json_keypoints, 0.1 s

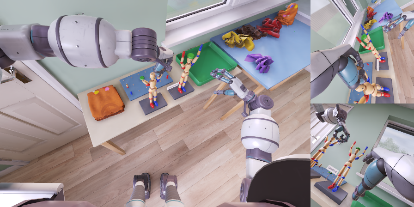R 591 -353 895, 56 66 -50, 33 38 87, 119, tips 21 -14 152, 30 130 154, 6 130 154. L 568 -31 1020, 5 5 -100, -84 54 -2, 1, tips 25 -42 132, 30 -70 137, 9 -56 78. Base. Camera 121 0 1508, 47 0 -88, 1 -100 0
{"right": {"points": [523.8, -432.9, 954.7, 567.8, -379.7, 834.4, 613.5, -327.1, 954.7], "thumb": [21.3, -13.7, 151.9], "index": [29.9, 129.7, 153.6], "middle": [5.8, 130.3, 154.5]}, "left": {"points": [561.9, -36.8, 1139.3, 559.6, -25.5, 1019.4, 577.2, -36.7, 1019.8], "thumb": [25.5, -41.7, 131.8], "index": [29.7, -69.8, 136.6], "middle": [8.7, -56.2, 78.4]}, "base": [0.0, 0.0, 0.000]}

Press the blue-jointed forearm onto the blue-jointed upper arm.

{"right": {"points": [523.7, -432.9, 954.4, 567.6, -379.7, 834.1, 613.4, -327.1, 954.4], "thumb": [21.2, -13.5, 151.9], "index": [30.0, 129.5, 153.6], "middle": [5.7, 130.2, 154.5]}, "left": {"points": [561.9, -37.0, 1138.4, 558.9, -25.1, 1018.5, 577.6, -37.0, 1018.9], "thumb": [24.7, -40.9, 131.9], "index": [30.7, -70.5, 136.5], "middle": [8.8, -56.2, 78.8]}, "base": [0.0, -0.1, 0.000]}
